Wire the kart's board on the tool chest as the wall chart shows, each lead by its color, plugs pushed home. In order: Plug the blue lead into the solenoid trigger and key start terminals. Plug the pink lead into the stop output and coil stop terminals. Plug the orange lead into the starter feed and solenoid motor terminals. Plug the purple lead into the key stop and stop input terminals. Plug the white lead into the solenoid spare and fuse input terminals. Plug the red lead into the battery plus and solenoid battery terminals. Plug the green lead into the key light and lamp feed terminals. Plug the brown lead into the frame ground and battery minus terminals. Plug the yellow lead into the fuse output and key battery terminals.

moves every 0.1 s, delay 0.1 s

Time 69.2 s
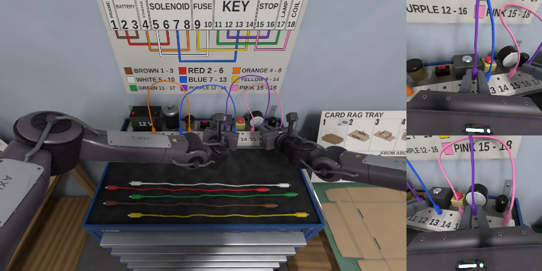C547 R557631382475538589596500526011e619562273 L523632381524537590597500474011e436567302 E500546

hold
R500502498 L500502499
R500504498 L500504499
R500504498 L499505499
R500504499 L499504499
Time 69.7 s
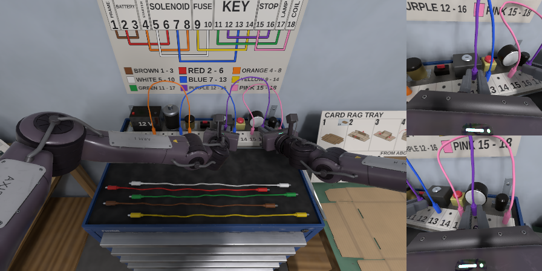C547 R558632381475538589596500526011e619563273 L523633381524537590596500474011e436568302 E500546

R499506499 L499505499
R498508499e493502509 L499508499
R499513499e492504510 L498514500
R499517499 L498517499
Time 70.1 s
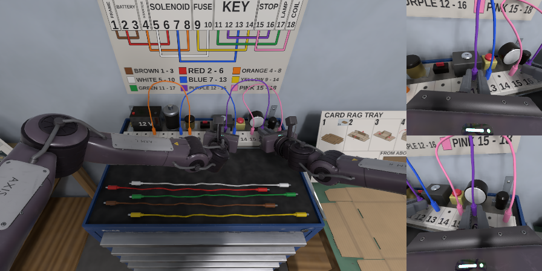C547 R558635382476536590597500526011e617564276 L524635382524536590597500474011e438569303 E500546

R499517499498500499500 L499516500
L499514500
hold
hold
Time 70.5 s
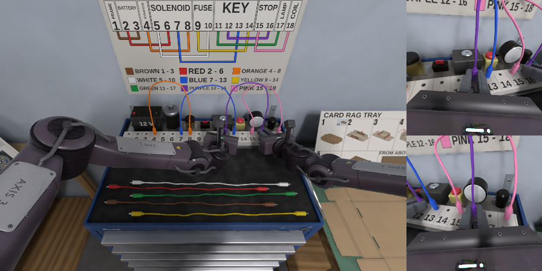C547 R558637383476535591597500526011e617566278 L524637383524535591597500474011e440571304 E500546

R499504499 L499504499
R499498499 L499498499
R499496498 L499497499
L498496499
